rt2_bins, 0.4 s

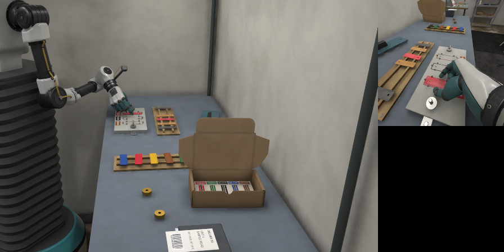R 318 -442 30, 33 -49 -81, -81 -58 2, 19, tips 16 23 124, 15 70 125, 6 44 67, -10 41 60, -22 41 54. Base. Camera -1078 -1493 652, 82 43 -37, 48 -88 3

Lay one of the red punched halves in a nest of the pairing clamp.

0 126 119 145 128 130 128 199 126 127 128 128 128 128 128 128 128 128 128 128 128 128 128 128 128 128
